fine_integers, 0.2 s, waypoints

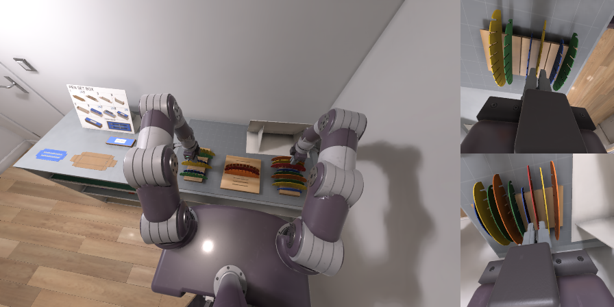R 501 -281 114, -1 0 -100, 100 0 -1, 10. L 432 278 114, 0 0 -100, -100 1 0, 8. Base. Camera 13 11 872, 54 8 -84, 15 -99 0
50127,-28133,11365,-22149,-22141,90,1000,43205,27808,11365,22056,-22355,56,821,0,0,0

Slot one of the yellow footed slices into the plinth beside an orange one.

50121,-28184,11350,-22147,-22138,87,1000,43216,28097,11282,22098,-22390,-16,910,0,-23,1
